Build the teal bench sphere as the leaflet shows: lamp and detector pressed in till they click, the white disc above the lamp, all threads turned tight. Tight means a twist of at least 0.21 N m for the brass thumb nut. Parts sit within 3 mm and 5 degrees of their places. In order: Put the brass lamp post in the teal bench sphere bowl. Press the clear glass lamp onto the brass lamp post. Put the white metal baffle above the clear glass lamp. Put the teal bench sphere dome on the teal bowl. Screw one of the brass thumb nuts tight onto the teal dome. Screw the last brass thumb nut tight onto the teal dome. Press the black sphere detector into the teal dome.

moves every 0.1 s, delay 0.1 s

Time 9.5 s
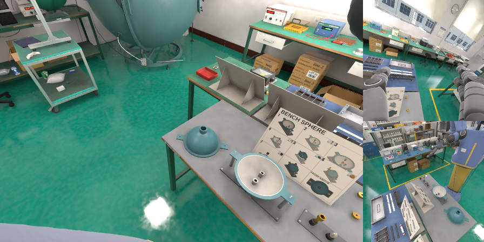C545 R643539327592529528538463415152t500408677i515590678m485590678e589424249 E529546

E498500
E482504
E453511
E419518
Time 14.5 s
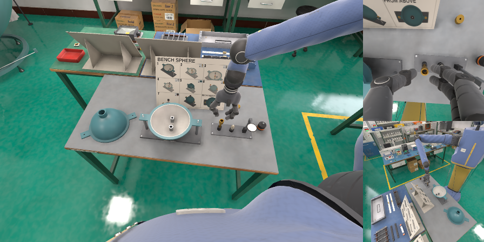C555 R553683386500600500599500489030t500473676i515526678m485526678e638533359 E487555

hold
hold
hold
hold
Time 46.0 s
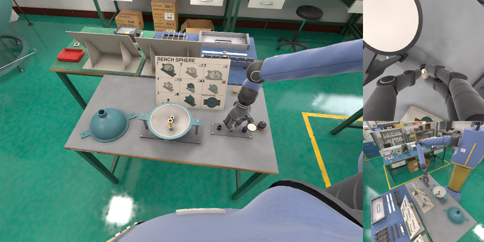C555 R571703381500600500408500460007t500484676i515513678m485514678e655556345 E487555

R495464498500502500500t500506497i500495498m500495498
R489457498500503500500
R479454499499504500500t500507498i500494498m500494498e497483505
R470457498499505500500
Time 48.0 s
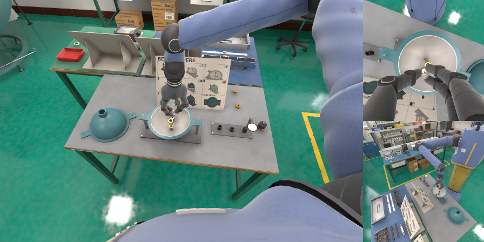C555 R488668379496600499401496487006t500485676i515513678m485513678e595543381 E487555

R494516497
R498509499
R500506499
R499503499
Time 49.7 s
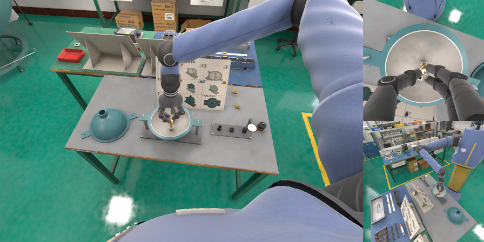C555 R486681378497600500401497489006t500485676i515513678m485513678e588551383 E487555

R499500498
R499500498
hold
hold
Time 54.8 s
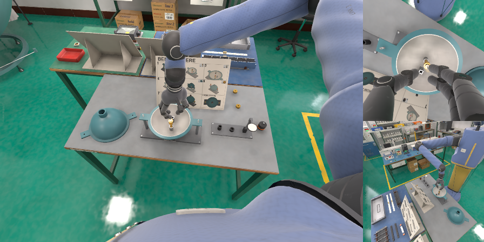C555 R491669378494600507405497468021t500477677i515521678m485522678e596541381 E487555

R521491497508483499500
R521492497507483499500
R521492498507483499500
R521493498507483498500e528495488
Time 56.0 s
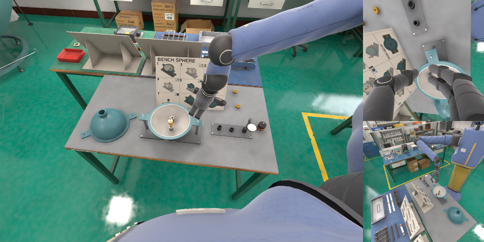C555 R520661378487595529457521412021t500477677i515521678m485522678e630537365 E487555

R523497498504483495500e533503476
R523497498504483494500e531503476
R524497498504482494500e529503476
R523498498503482494500
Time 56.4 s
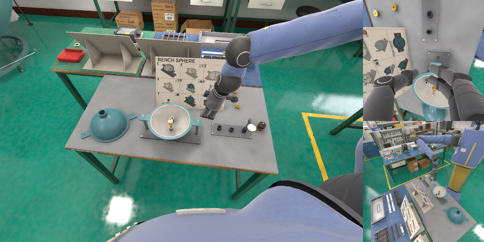C555 R530660378486594532484530406021t500477677i515521678m485522678e643537356 E487555

R523498498503483494500
R522498498502484494500
R513499499501490496500
R504499499
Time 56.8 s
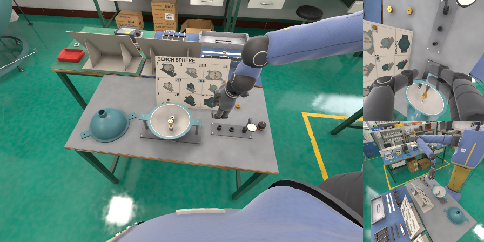C555 R541659378486594532512533406021t500477677i515521678m485522678e654538346 E487555

hold
hold
R509498499501493497500
R520499498501485494500
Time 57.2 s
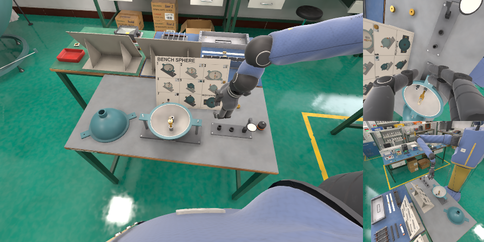C555 R542659378486594532515533407021t500477677i515521678m485522678e655538345 E487555

R524499498500482493500e521502477
R524499498500483493500e518500479
R523500499500483493500e517500479
R522500499499482493500
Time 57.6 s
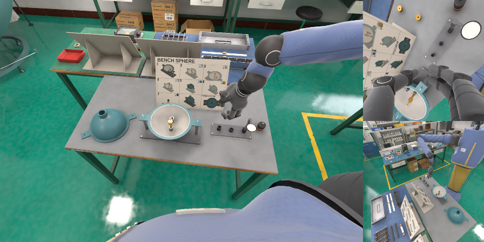C555 R551660378488595529540531414021t500477677i515521678m485522678e662539337 E487555

R522500500498482493500
R522501499498483493500
R523501499497483494500
R523501499497483494500
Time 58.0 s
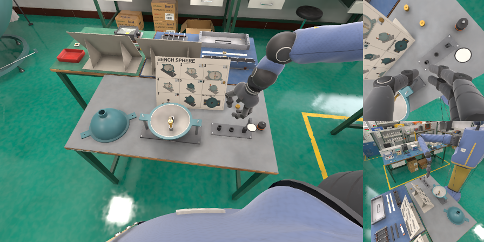C555 R562661378490597524564524427021t500477677i515521678m485522678e668539330 E487555

R522502499497483494500
R521503499496482494500
R521504500495482494500e505499493
R521504499495482495500e502498495
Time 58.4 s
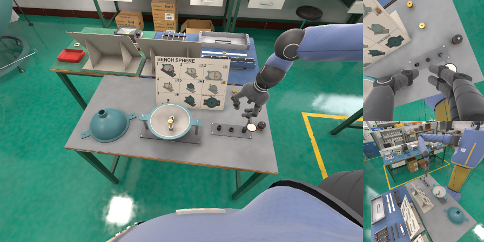C555 R572662378493598516583515446021t500477677i515521678m485522678e671540324 E487555

R521505500495483495500
R520506499495483495500
R518508499495484496500
R515510499495485497500
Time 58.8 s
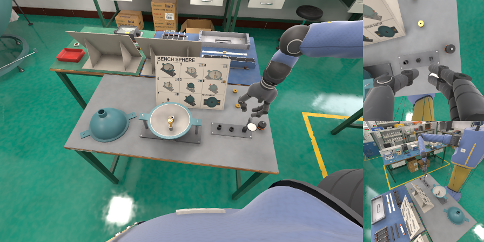C555 R582664378497600507595505469021t500477677i515521678m485522678e672539323 E487555

R509509499496488497500
R504508499497491498500
R501509499
R500509499500499499500
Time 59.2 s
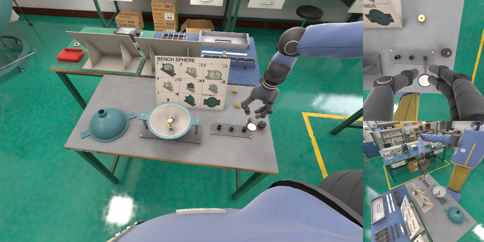C555 R586669378499600500599501487021t500477677i515521678m485522678e671539325 E487555

R500506499e502508499
R499502499e503510497
R500501498500500500500
R499499499
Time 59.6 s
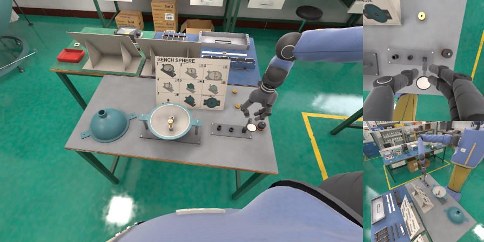C555 R587673378500600500599500488021t500477677i515521678m485522678e671543326 E487555

hold
hold
hold
R500506501500499500500
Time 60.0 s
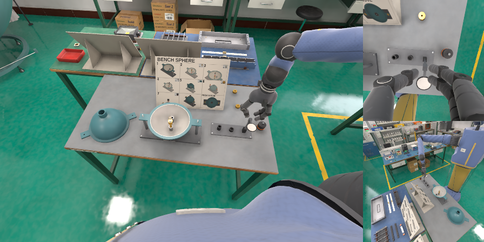C555 R587673378500600500599500488021t500477677i515521678m485522678e671543326 E487555

R501512502
R500513501
R499511500501500500500
R499510499
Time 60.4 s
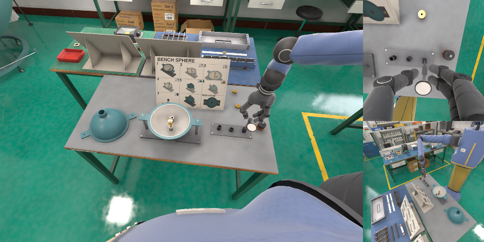C555 R587678379500600499599500489021t500477677i515521678m485522678e670544327 E487555

R499509499t500504500i500497500m500495500
R499505499t500505500i500496500m500494500
R499501499t500505500i500496500m500494500
Rt500505500i500496500m500494499
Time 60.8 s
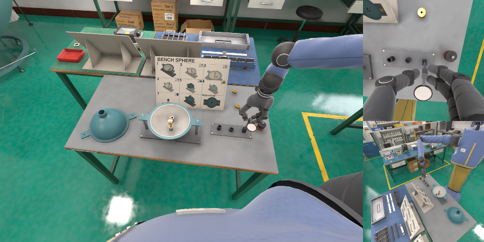C555 R587682379500600500599500489014t500481677i515518678m485517678e669546328 E487555

Rt500505500i500496500m500494499
Rt500501500i500496501m500499500
R499499499t500499500i500496501
Ri500495500
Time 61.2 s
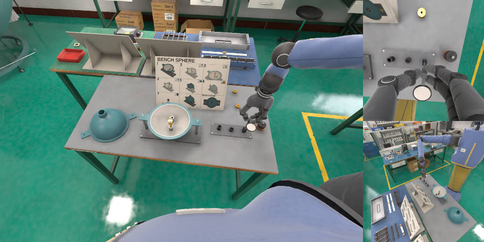C555 R587682379500600500599500489008t500484677i515514678m485515679e669546328 E487555

Ri500494499
Rt500503499i500498499m500497499
Rt500506498i500498499m500495498
Rt500507497m500494498
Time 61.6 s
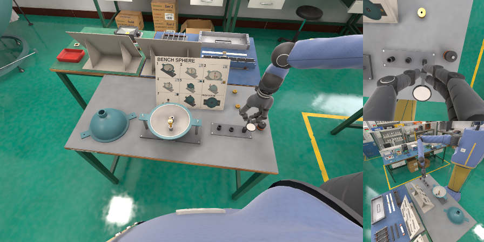C555 R587682379500600500599500489006t500483677i515509678m485515678e669546328 E487555

Ri500498499
hold
Rt500503500i500499500m500496499
R499496498t500504499i500499500m500494498
R499487498
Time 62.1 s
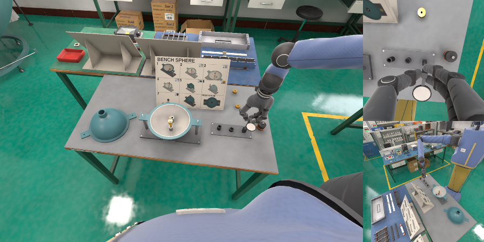C555 R587682379500600500599500489004t500485676i515509677m485514678e669546328 E487555

R499477499t500505498i500499499
R499471499i500498499m500493498e503490494
R497468499t500506498
R488463500500499499500m500492497
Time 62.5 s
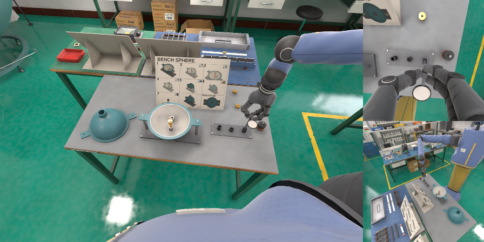C555 R587674379500600500599500489003t500485676i515508677m485514678e670543326 E487555

R477459501499498499500t500507497
R465462503499498499500i500498499m500491496
R457469505t500507497
R452475505499499499500m500490496e469482537
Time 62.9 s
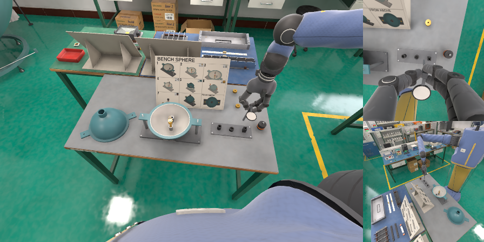C555 R578658380500600501600500491002t500486676i515507677m485514679e667537330 E487555

R451480504499498499500t500505498i500500501m500491497e465482538
R449484504500498499500t500504499i500501501m500492497e464487537
R448487504500498499500e462489536
R448489505e457481535
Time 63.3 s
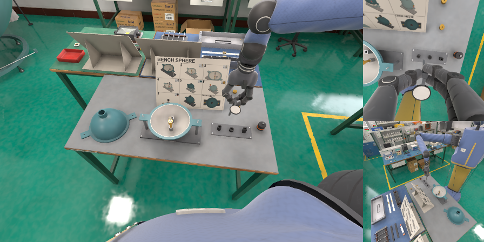C555 R557650382502600500600498493002t500486676i515507677m485514678e652530347 E487555

R448492505500499500500e453476533
R447494505500498500500t500506498m500491497e452481531
R447496505500498500500t500506497i500499499
R447498505t500505498i500501500
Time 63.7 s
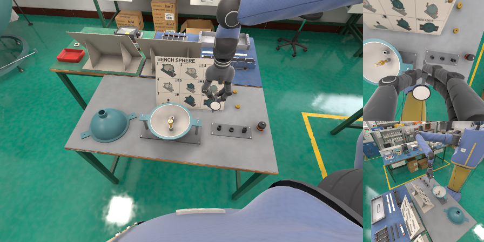C555 R535647385503600500600497496002t500486677i515507677m485514678e630521362 E487555

R448500505500499500500t500504498
R448503506500498500500e450502524
R448506505e448503522
R448509505500499500500t500505498
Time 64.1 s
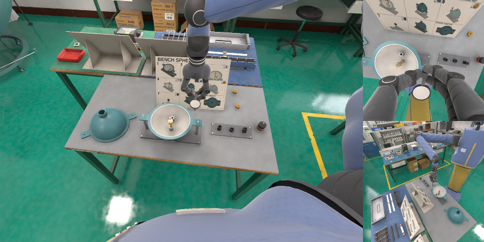C555 R512648387504600500600496498002t500486676i515507677m485514679e608520374 E487555

R450512505500498500500t500506498m500491496
R457516504t500505498
R466520503501499500500t500506498
R479521501i500499500m500490496
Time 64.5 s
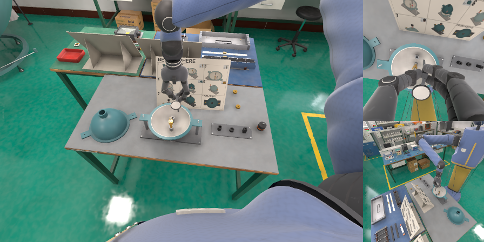C555 R492654390505600499600495500002t500486676i515507677m485514678e587524382 E487555

R489519500501499500500t500507497
R496515499e494509502
R498511499t500506498i500501501
R499505499
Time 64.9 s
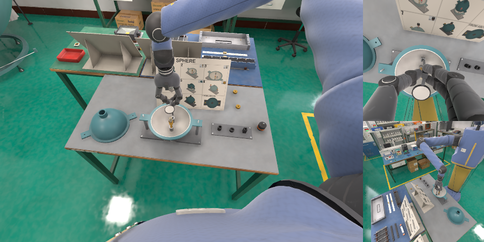C555 R485663390505600500600495501001t500486676i515507677m485514678e579529384 E487555

R500502498t500504499m500491497
R500501498
Rt500505498i500501500
R499499499
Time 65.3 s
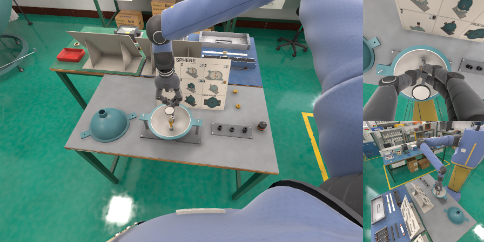C555 R485665390505600500600495501002t500486677i515508678m485514679e579530384 E487555

hold
hold
R500501501497502503500
R502504502495503505500
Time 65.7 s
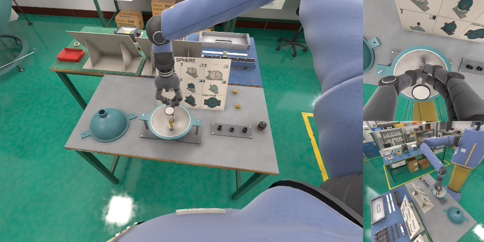C555 R485665391505600500600495501002t500486677i515508677m485514679e579530384 E487555

R502507502496502504500
R501508501
R498508499
R498508498
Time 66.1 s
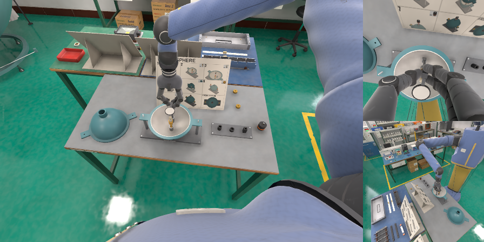C555 R486668392500600494600500498002t500486677i515508677m485514679e583534383 E487555

R499509498
R500509498
R500508499
R499505500
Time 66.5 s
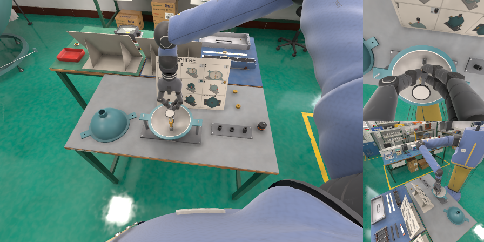C555 R486672391500600494600500498002t500486677i515508677m485514679e583537384 E487555

R499503499
R499502498
hold
hold
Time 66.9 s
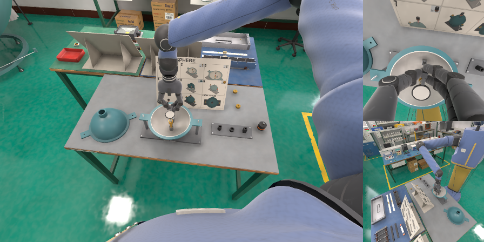C555 R486675391500600494600500498002t500486677i515508677m485514679e582539384 E487555

hold
Rt500503498m500493497
Rt500501499m500498499
Rt500499500m500501500
Rt500498500i500503500m500502500
Rt500497500i500504500m500503500
Rt500496500i500505500m500504500
Rt500494500i500513500m500507499
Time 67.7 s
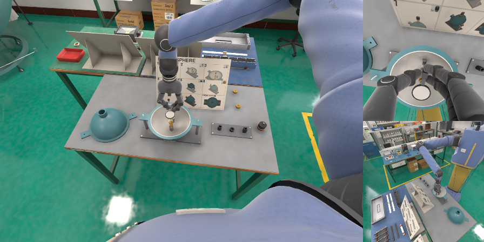C555 R486675391500600495600500498007t500484676i515510677m485516679e583539384 E487555

Ri500510500m500504499
Ri500507501m500502500
hold
hold
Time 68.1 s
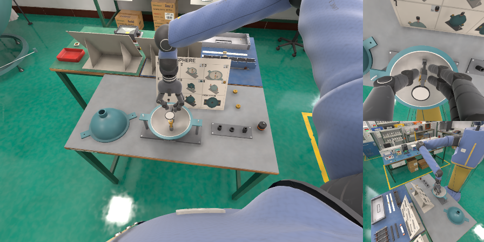C555 R486675391500600495600500498020t500478676i515520678m485521678e583539384 E487555

hold
R500488499
R499478500501500501500
R495474499505499503500
R490478498509498506500t500496500i500504500m500504500
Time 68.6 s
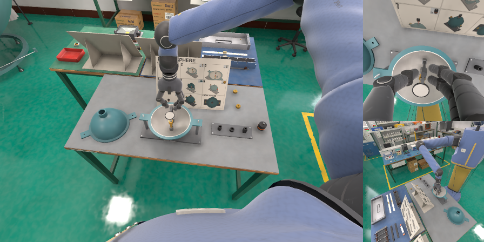C555 R486670392499600495600501498021t500478676i515521678m485521678e584536383 E487555

R483482497512497509500t500487500i500512500m500512500e514494496
R477486497514496510500t500483500i500517500m500517500e512497497
R473489497516496510500e506502499
R471492497516496510500e506506499
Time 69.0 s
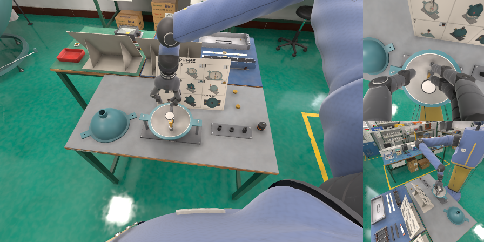C555 R479663392488599511599512504041t500467677i515531678m485531678e589533382 E487555

R469493497516496510500
R467494496516496510500
R462494496517495510500
R458497495516495508500
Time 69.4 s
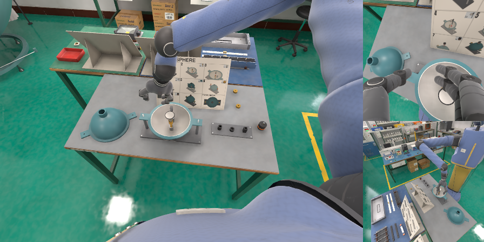C555 R466659391473591532596524514056t500460676i515539678m485539678e587535383 E487555

R452498496515495506500e469517507
R447498497514494504500e460513507
R445500497510494501500e453509505
R445501496505494497500e445503504
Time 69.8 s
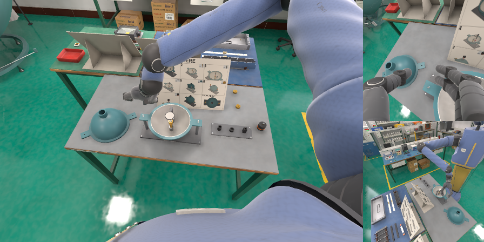C555 R445659391462579547592528527056t500460676i515539678m485539678e572541386 E487555

R444501497499494493500e439498502
R446503498495493490500e439495499
R450504499492494488500
R455504499489494487500
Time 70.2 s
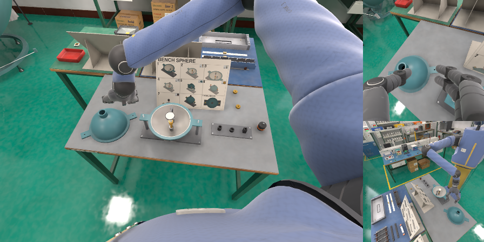C555 R423661390465583544591520536056t500460676i515539678m485539678e547540387 E487555

R460504499488495487500
R464506500487495487500
R467508500487495487500
R470510500487496488500
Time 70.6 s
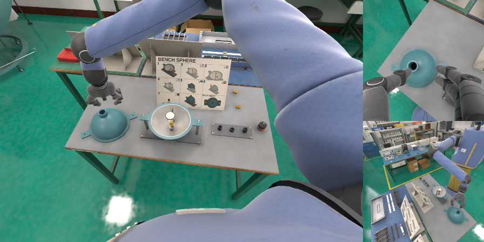C555 R406664389479594526591509541056t500460676i515539678m485539678e523540383 E487555

R475513500488496489500
R480514500489497490500
R487514500491497492500
R492511499493498494500
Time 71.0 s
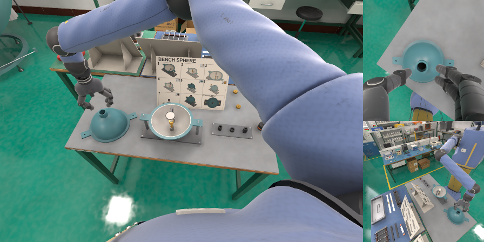C555 R396670389494600507589502546056t500460676i515539678m485539678e502544376 E487555

R497510499
R500509499
R502507499500500500500
R500503499
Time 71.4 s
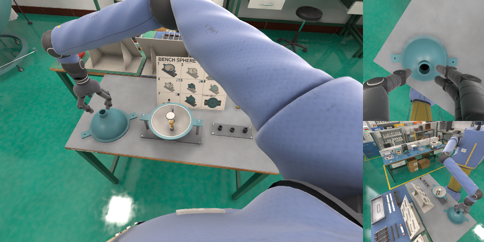C555 R394675389500600500588500547056t500460676i515539678m485539678e495548373 E487555

R499501499
hold
hold
hold
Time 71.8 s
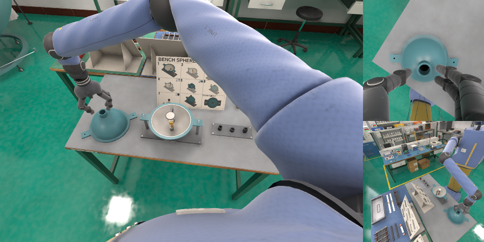C555 R394676389500600500588500547056t500460676i515539678m485539678e495549373 E487555

hold
hold
R501499499
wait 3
R500505500
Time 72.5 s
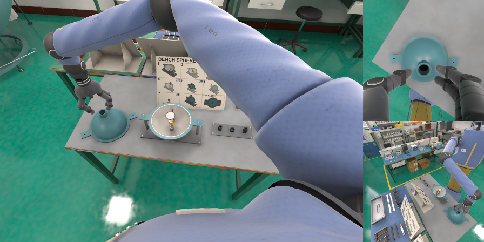C555 R394676389500600500588500547056t500460676i515539678m485539678e495549373 E487555

R501512500
R501513499500499500500
R500510499
R500509498
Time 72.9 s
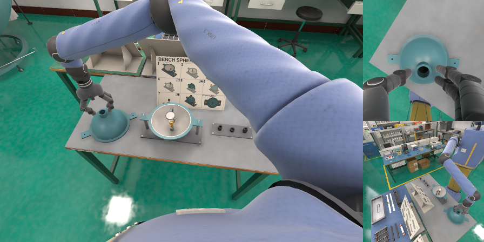C555 R394680390500600500588500548056t500460676i515539678m485539678e494552373 E487555

R500509498t500504500i500495500m500495500
R500506499t500505500i500494500m500494500
hold
Rt500505500i500494500m500494500
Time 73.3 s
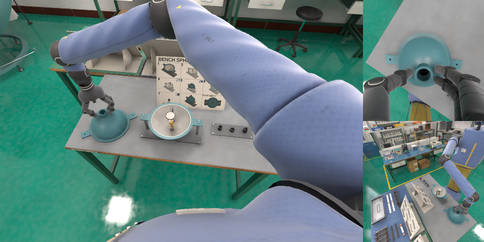C555 R394684389500600500588500548050t500463676i515535678m485535678e494554372 E487555

R500499499t500505500i500494500m500494500
Rt500505500i500494500m500494500
Rt500500501i500494500m500494500
Rt500499500i500494500m500499500
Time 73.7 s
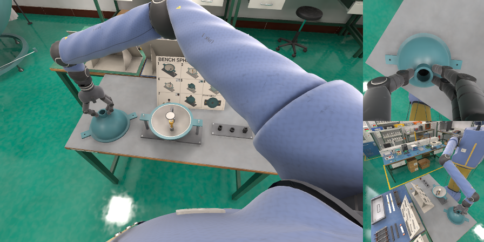C555 R394684389500600500588500548038t500468677i515529678m485529678e494554372 E487555

Rt500501499i500499499m500498499
Rt500512497i500494498m500492498
Rt500519494i500489496m500487496
Rt500519494i500488496m500486496
Ri500488496
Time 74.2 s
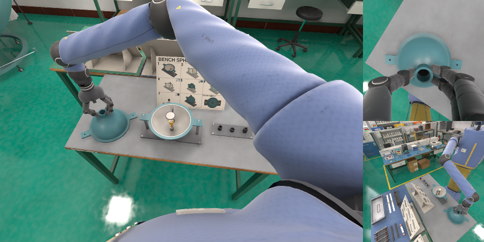C555 R394684389500600500588500548034t500469676i515525678m485527678e494554372 E487555

Rm500485496
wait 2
R501487498500501500500
R501473498500502500500
R503459499501504500500t500520494i500486496m500483495
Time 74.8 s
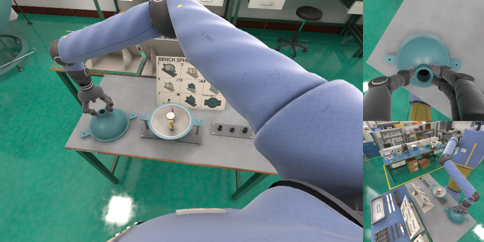C555 R394682389500600500588500547034t500470676i515525678m485527679e494553372 E487555

R507451498500506500500t500522492i500485495m500481493
R512449497500507500500t500524491i500483494m500479492e514464505
R518453496500507499500e515459504
R524455495499507499500e522465506
